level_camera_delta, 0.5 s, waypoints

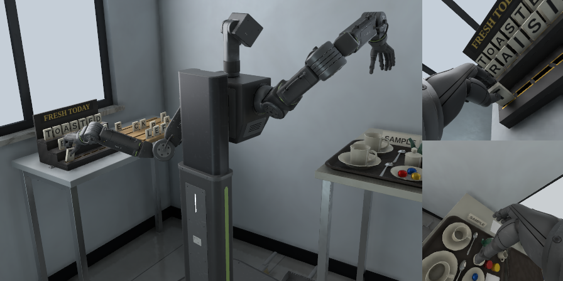R 601 293 1631, 0 100 0, 71 0 71, 81, tips 13 -10 103, 18 89 104, 3 90 105, -11 90 102, -24 88 86. L -635 652 1843, -45 87 18, 70 47 -53, 6, tips 12 -29 104, 20 -47 105, 6 -47 105, -8 -36 47, -18 -35 42. Base. Camera 713, -1 32 95, 100 3 0

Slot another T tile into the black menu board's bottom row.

R500500500500500500500 L490514500508503489494t502484494i498508497m499506497r500500500l500500500 B500500500
